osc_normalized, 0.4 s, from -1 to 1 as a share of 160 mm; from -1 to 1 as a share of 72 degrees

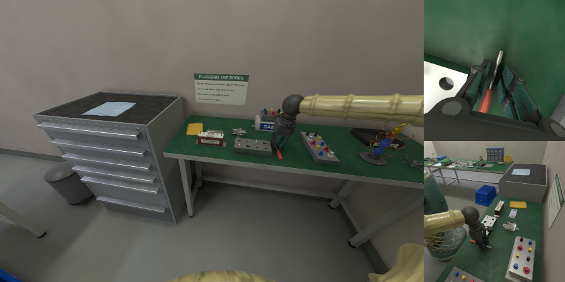R 657 -481 26, 15 -5 -99, -34 -94 0, 26. Base. Camera 137 -19 467, 80 -17 -57, -21 -98 0

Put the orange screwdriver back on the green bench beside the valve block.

[0.001, 0.000, 0.114, 0.000, 0.000, 0.000, 0.54, 0.000, 0.000, 0.000]
